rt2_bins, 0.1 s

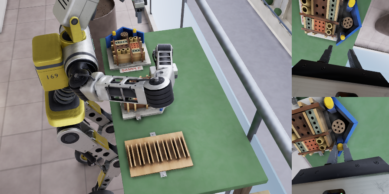R 373 -137 109, 0 0 -100, 100 -6 0, 18. L 381 329 172, 1 0 -100, 6 100 0, 49. Base. Camera 72 -1050 1112, 16 65 -74, 97 -25 -2

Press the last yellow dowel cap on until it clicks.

0 127 128 127 128 128 128 255 128 128 128 128 128 128 141 128 128 128
